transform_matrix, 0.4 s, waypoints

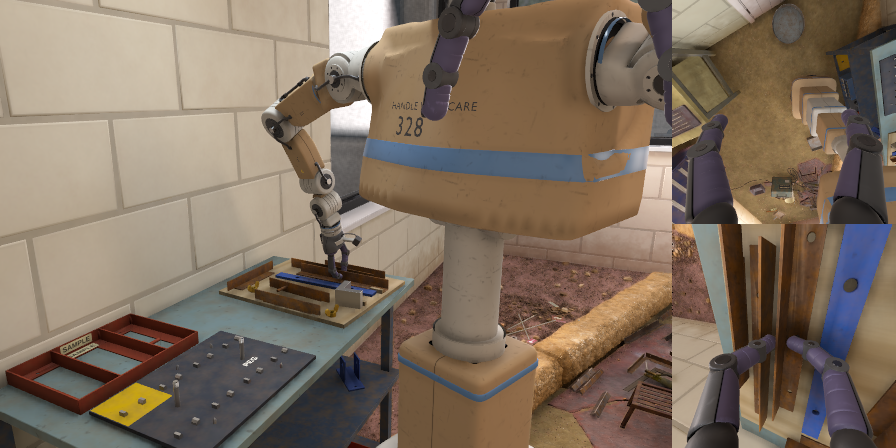R -204 -599 881, -32 -12 -94, 88 34 -34, 11, tips 0 -16 146, 0 11 147. L 425 329 1387, 0 0 -100, 0 -100 0, 126, tips 0 75 146, 0 -74 147. Base. Camera 703 485 1391, -61 -75 -25, -77 64 -1
right matrix: -0.358 0.876 -0.322 -0.204 0.934 0.337 -0.121 -0.599 0.003 -0.344 -0.939 0.881; gripper: 0.011; thumb: 0.000 -0.016 0.146; index: 0.000 0.011 0.147
left matrix: 1.000 0.000 0.001 0.425 0.000 -1.000 0.003 0.329 0.001 -0.003 -1.000 1.387; gripper: 0.126; thumb: 0.000 0.075 0.146; index: 0.000 -0.074 0.147
base: 0.000 0.000 0.000

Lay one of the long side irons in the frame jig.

right matrix: -0.371 0.872 -0.321 -0.204 0.929 0.349 -0.124 -0.599 0.004 -0.344 -0.939 0.879; gripper: 0.000; thumb: 0.000 -0.011 0.145; index: 0.000 0.001 0.144
left matrix: 1.000 0.000 0.000 0.425 0.000 -1.000 0.002 0.329 0.000 -0.002 -1.000 1.387
